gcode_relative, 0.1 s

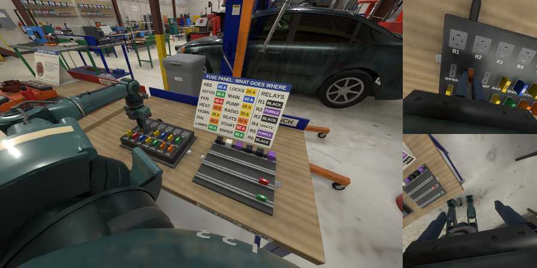R 393 -200 440, 0 0 -100, 0 -100 0, 110. L 291 639 69, -1 1 -100, 31 -95 -1, 9. Base. Head 43 40. Camera 92 58 485, 56 52 -64, 68 -73 0

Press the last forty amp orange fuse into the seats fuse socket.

T2 G91 G1 X0.0 Y0.0 Z0.0 A0.0 B0.0 C0.0 S22.8
